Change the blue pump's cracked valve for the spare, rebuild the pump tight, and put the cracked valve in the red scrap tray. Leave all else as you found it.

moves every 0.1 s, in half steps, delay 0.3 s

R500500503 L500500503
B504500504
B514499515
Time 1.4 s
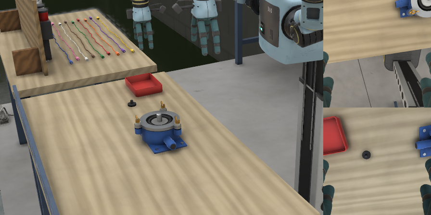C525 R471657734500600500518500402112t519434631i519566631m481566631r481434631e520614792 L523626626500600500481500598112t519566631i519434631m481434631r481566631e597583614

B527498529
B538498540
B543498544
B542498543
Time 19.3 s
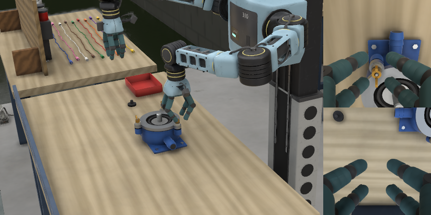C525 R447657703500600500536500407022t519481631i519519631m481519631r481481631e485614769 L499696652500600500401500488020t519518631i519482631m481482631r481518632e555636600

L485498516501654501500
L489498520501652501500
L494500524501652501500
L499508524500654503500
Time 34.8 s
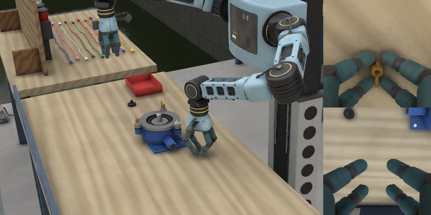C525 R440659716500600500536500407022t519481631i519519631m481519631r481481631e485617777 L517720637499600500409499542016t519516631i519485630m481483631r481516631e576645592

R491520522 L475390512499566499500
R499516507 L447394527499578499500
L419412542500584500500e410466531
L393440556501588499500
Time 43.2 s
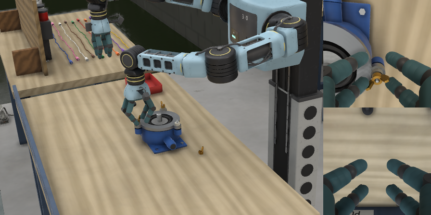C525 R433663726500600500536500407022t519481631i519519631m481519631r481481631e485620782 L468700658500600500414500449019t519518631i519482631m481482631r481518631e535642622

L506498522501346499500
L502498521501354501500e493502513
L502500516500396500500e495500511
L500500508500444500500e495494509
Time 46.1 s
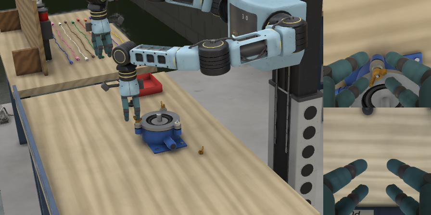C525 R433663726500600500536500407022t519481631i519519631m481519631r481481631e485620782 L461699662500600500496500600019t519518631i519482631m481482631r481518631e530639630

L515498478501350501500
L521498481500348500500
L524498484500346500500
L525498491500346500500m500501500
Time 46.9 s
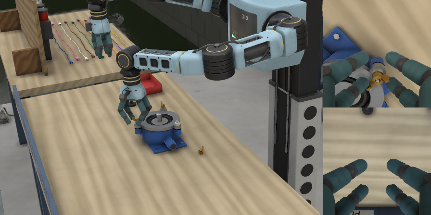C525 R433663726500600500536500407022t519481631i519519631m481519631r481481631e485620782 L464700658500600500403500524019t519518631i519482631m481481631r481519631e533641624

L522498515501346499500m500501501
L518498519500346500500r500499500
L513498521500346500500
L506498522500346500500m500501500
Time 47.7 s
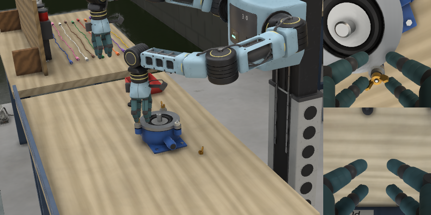C525 R433663726500600500536500407022t519481631i519519631m481519631r481481631e485620782 L470700663500600500509500400019t519518631i519482631m481481632r481518631e535643622

L501478476500644500500m500501499
L495484476500652500500r500501500
L491488478500654500500m500499500
L487494482500654500500
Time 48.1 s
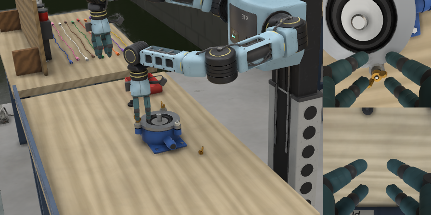C525 R433663726500600500536500407022t519481631i519519631m481519631r481481631e485620782 L470698662500600500500500400019t519518631i519482631m481482632r481517631e535642622

L484498488500654500500
L481498494501654501500
L479498496501654501500
L479498502500654503500
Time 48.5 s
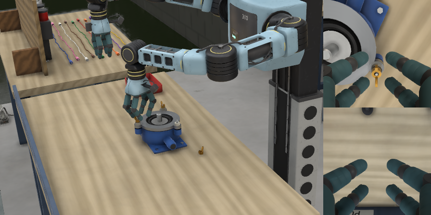C525 R433663726500600500536500407022t519481631i519519631m481519631r481481631e485620782 L468696658501600500422501437019t519518631i519482631m481482631r481518631e535640621

L479498508500654503500
L483498512500652503500
L485500516499652501500
L491508519499654501500
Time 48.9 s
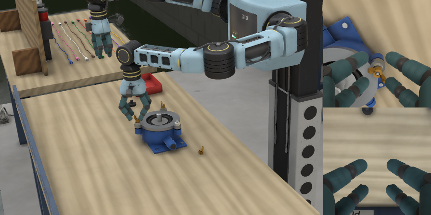C525 R433663726500600500536500407022t519481631i519519631m481519631r481481631e485620782 L464696658501600500406501533019t519518631i519482631m481482631r481518631e533639625

L494516521500646500500
L499522516501604501500
L502522507501548501500
L504514493501470501500
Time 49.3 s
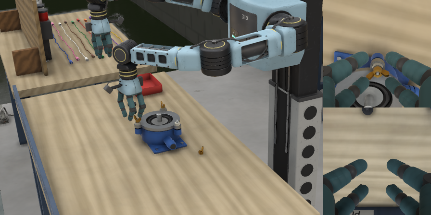C525 R433663726500600500536500407022t519481631i519519631m481519631r481481631e485620782 L461697661500600499466501594019t519518631i519482631m481482631r481518631e531639629

L508506483500406500500
L512502478500366500500
L516500480500350500500
L519500482500348500500r500499500
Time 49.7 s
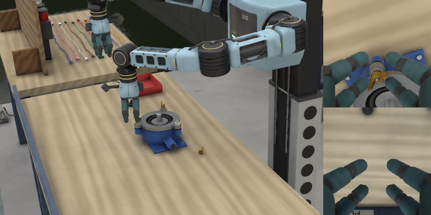C525 R433663726500600500536500407022t519481631i519519631m481519631r481481631e485620782 L460700662500600500493500600019t519518631i519482631m481482631r481518631e531640630

L522498485500346500500
L525498491500346500500
L527498495499346499500r500499500
L527500501499346499500
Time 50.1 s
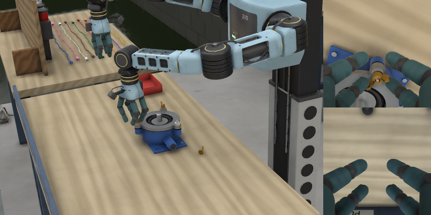C525 R433663726500600500536500407022t519481631i519519631m481519631r481481631e485620782 L462700659500600500423500564019t519518631i519482631m481482631r481519631e532641626

L526500505500346500500
L523500511500346500500
L522498515501346499500m500501500
L518498519501346499500
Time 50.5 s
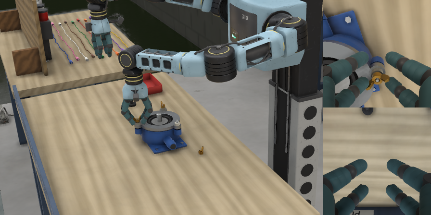C525 R433663726500600500536500407022t519481631i519519631m481519631r481481631e485620782 L466700658500600500402500480019t519518631i519482631m481482631r481518631e534641623

L513498521501346499500
L506498522500346500500
L502498521500354500500
L500500514500396500500
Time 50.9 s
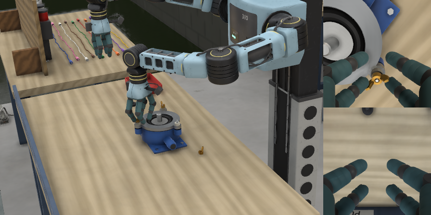C525 R433663726500600500536500407022t519481631i519519631m481519631r481481631e485620782 L470700661500600500465500406019t519518631i519482631m481481631r481518631e535643621

L502500507500444500500m500502499
hold
hold
hold
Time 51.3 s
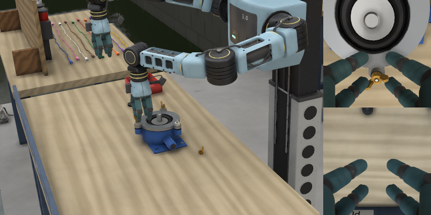C525 R433663726500600500536500407022t519481631i519519631m481519631r481481631e485620782 L469700664500600500539500408019t519518631i519482631m481481631r481518631e535644623

hold
L505490491501550501500
L507482484500600500500m500503499
L505476477500638500500m500502499
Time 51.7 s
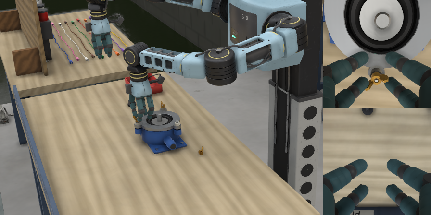C525 R433663726500600500536500407022t519481631i519519631m481519631r481481631e485620782 L469700664500600500543500410019t519518631i519482631m481481631r481518631e534644623

L499478475500650500500m500500501
L495482476500652500500m500499501
L489490479500654500500
L485494483500654500500m500499500
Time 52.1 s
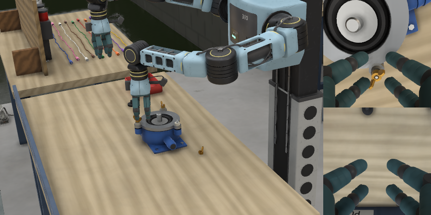C525 R433663726500600500536500407022t519481631i519519631m481519631r481481631e485620782 L470697662500600500489500401019t519518631i519482631m481483630r481518631e535642622

L483496486500654500500
L480498492500654500500
L479498496501652501500
L479500502501654501500
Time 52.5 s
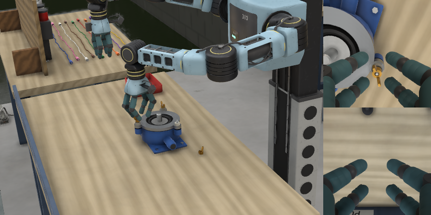C525 R433663726500600500536500407022t519481631i519519631m481519631r481481631e485620782 L467696658501600500410501456019t519518631i519482631m481482631r481518631e535640622

L480498506500654503500
L483498512500654503500
L486500517500654503500
L491508519499654501500
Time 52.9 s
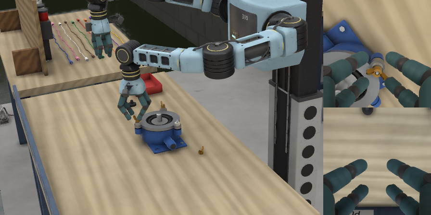C525 R433663726500600500536500407022t519481631i519519631m481519631r481481631e485620782 L463696658501600500410501543019t519518631i519482631m481482631r481518631e533639625

L495516520499644501500
L498520514500602500500
L502522507501548501500
L505514494501470501500
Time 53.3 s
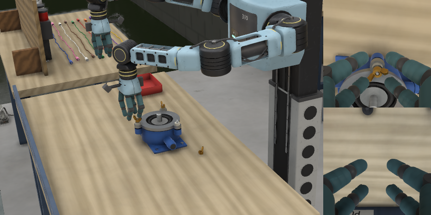C525 R433663726500600500536500407022t519481631i519519631m481519631r481481631e485620782 L461697661500600499477501597019t519518631i519482631m481482631r481518631e531639629

L508508483501406501500
L512502478500366500500
L515500478500352500500
L519498482500348500500
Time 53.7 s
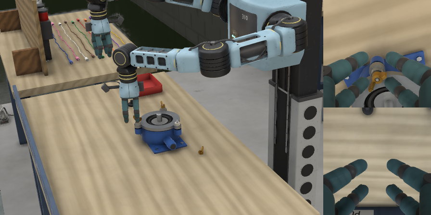C525 R433663726500600500536500407022t519481631i519519631m481519631r481481631e485620782 L461700662500600500486500599019t519518631i519482631m481482631r481518631e531640630

L522498485500346500500
L525498491500346500500
L527498495500346500500
L527498501500346500500m500501500
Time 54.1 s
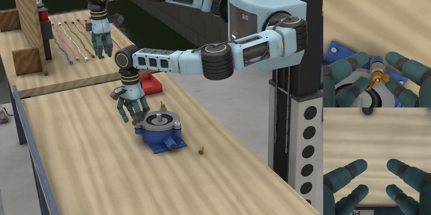C525 R433663726500600500536500407022t519481631i519519631m481519631r481481631e485620782 L463700658500600500411500545019t519518631i519482631m481481631r481518631e533641625

L526498505501346499500
L523498511501346499500
L522498515501346499500
L518498519501346499500
